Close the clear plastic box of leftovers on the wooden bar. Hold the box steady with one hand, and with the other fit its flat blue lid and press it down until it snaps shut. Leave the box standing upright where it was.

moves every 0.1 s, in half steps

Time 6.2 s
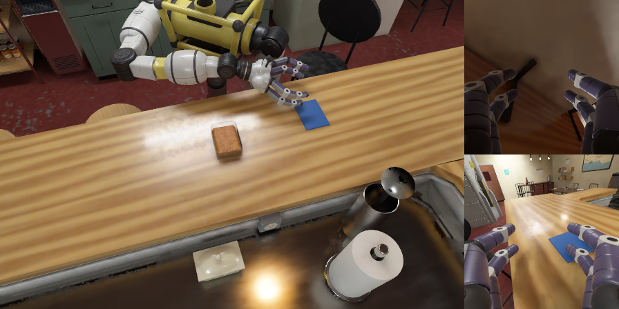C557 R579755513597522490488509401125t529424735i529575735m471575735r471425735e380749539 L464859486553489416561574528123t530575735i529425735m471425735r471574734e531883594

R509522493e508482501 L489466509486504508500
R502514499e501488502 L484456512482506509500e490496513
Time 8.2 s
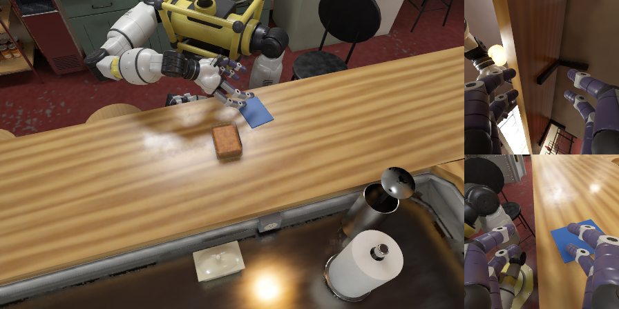C557 R512756514581554521520508402125t529424735i529575735m471577734r471425735e347756547 L448810510540452422513587453123t530575735i529425735m471425735r471574734e527883581

R480508500 L497494502
R490508500505500506500 L498496501497500500500
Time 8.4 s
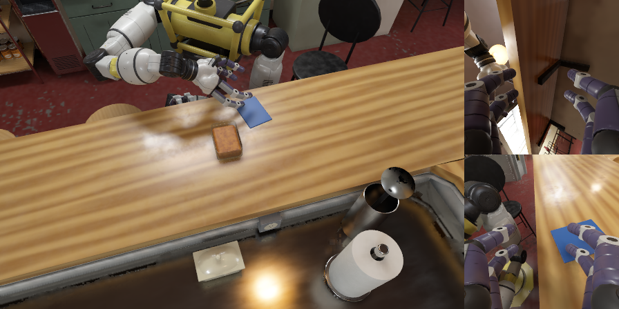C557 R510756514581555522521508403125t529424735i529575735m471577735r471425735e346756547 L447809510540451423513587452123t530575735i529425735m471425735r471574734e527883581

R496508501505500506500
R500508500
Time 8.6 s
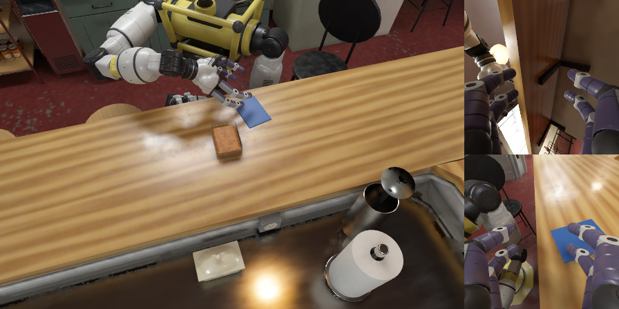C557 R510756514580556522521508403125t529424735i529575735m471577735r471425735e346755547 L448809510540451423512586451123t530575735i529425735m471425735r471574734e527883580

Rm500498501
Rm500498500
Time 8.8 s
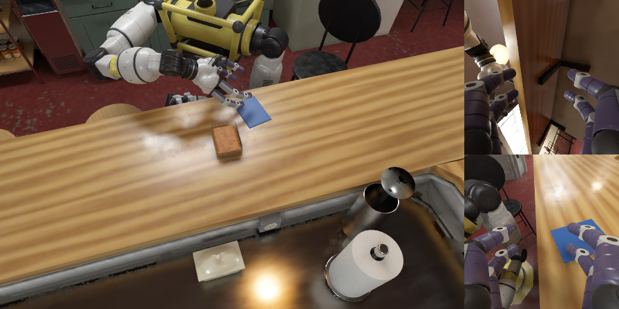C557 R510756514580556522521508403125t529424735i529575735m471577735r471425735e346755547 L447809511540451423513586451123t530575735i529425735m471425735r471574734e527883580

R500496500 L498494501497500502500
R500482500 L496486505494502505500
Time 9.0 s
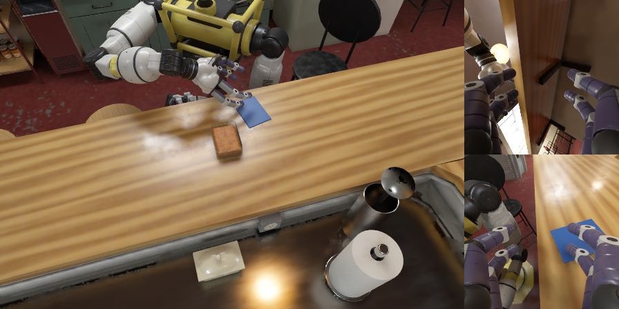C557 R510756514580556522521509403125t529424735i529575735m471576735r471425735e347754547 L447808511541450424511586450123t530575735i529425735m471425735r471574734e526883580

R504468492504510502500 L496476511491506507500
R509464485501520502500m500501500 L496466518487508513500
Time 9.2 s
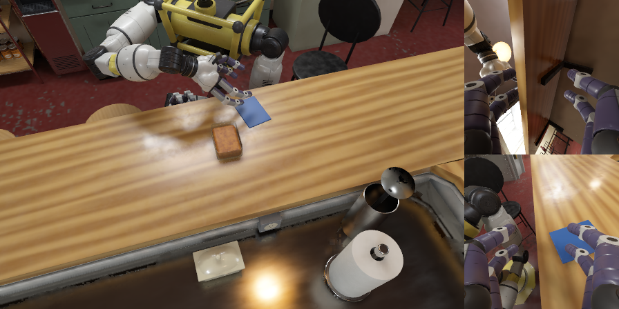C557 R510752512580556519516510402125t529424735i529575735m471575735r471425735e347752547 L447805512540448424507584446123t530575735i529425735m471425735r471574734e526883579

R513470480498528501500 L494458525482510516500
R513480475497532502500e475438517 L492454529481512517500
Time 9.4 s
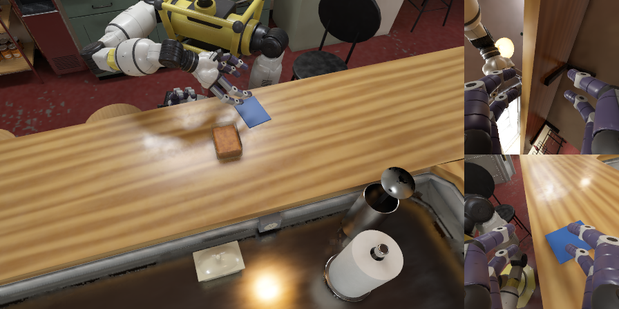C557 R512749510581557510506510401125t529424735i529575735m471576735r471425735e345747548 L446800515541446426499581441123t530575735i529425735m471425735r471574734e524882576

R515486473497536502500 L491452535478514517500
R514488476496538501500 L494452538477514520500
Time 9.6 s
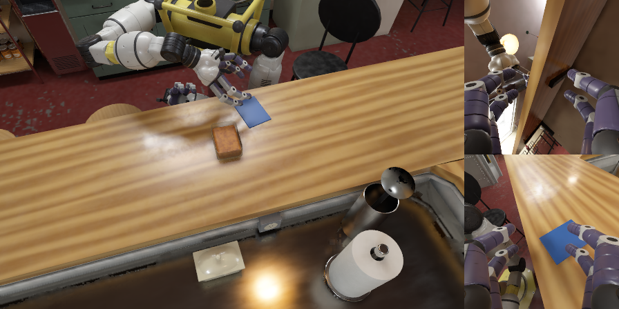C557 R514748506581559499492509401125t529424735i529575735m471576735r471425735e343739550 L445795519540443428490575435123t530575735i529425735m471425735r471574734e523881573

R514494476496536501500 L495460536479514519500
R514494476496538501500 L497456535479514519500
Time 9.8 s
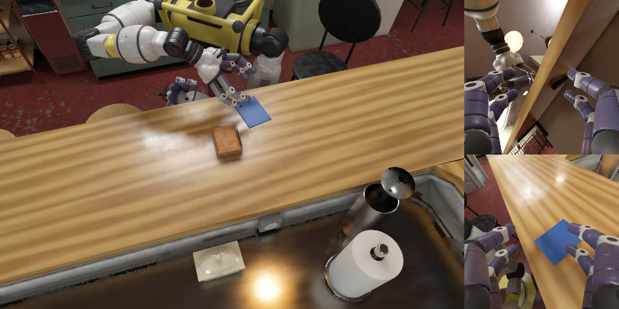C557 R516748503580559487478508403125t529425735i529575735m471576735r471425735e342731552 L445790524541441430480569430123t530575735i529425735m471425735r471574734e521880571

R516494478496538501500 L501458534479514519500
R513496480496536501500 L502460532481514517500
